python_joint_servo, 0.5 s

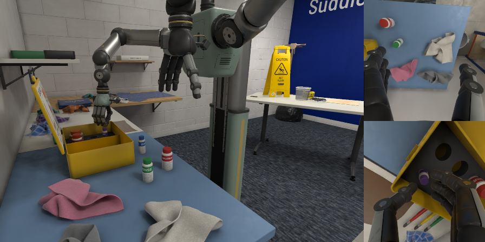R joints 97 41 -121 104 -60 -3 105, 515 -222 113, 6 4 -100, 69 72 7, 25, tips 0 -22 145, 23 20 146, 0 20 147, -23 19 147. L joints 151 66 -139 127 -85 22 53, 399 369 342, 0 1 -100, -2 100 1, 126, tips 0 76 145, 23 -74 147, 0 -74 147, -23 -74 147. Torso joints 776. Base. Camera 670 853 412, -48 -83 -28, -87 49 1
right.servo_j([1.696, 0.717, -2.105, 1.813, -1.043, -0.044, 1.825])
right.gripper.move(0.025)
right.move_thumb(0.000, -0.022, 0.145)
right.move_index(0.023, 0.020, 0.146)
right.move_middle(0.000, 0.020, 0.147)
right.move_ring(-0.023, 0.019, 0.147)
left.servo_j([2.635, 1.145, -2.422, 2.211, -1.482, 0.392, 0.926])
left.gripper.move(0.126)
left.move_thumb(0.000, 0.076, 0.145)
left.move_index(0.023, -0.074, 0.147)
left.move_middle(0.000, -0.074, 0.147)
left.move_ring(-0.023, -0.074, 0.147)
torso.move(0.776)
base.move(0.000, 0.000, 0.000)

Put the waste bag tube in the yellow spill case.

right.servo_j([1.788, 0.663, -2.089, 1.913, -1.104, 0.016, 1.738])
right.gripper.move(0.024)
right.move_middle(0.000, 0.021, 0.147)
left.servo_j([2.634, 1.144, -2.422, 2.210, -1.481, 0.391, 0.926])
